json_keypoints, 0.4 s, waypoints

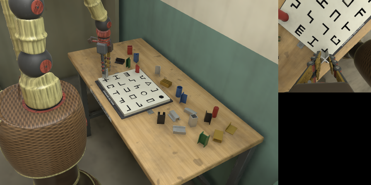R 378 248 98, 0 0 -100, -62 -79 0, 24. Base. Camera 70 -939 876, 32 72 -61, 93 -37 4
{"arm": {"points": [377.8, 248.0, 218.3, 391.0, 265.2, 98.3, 364.0, 230.9, 98.3]}, "base": [0.0, 0.0, 0.000]}

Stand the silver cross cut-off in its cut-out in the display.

{"arm": {"points": [377.1, 247.9, 213.2, 383.5, 255.8, 93.2, 371.0, 239.9, 93.2]}}
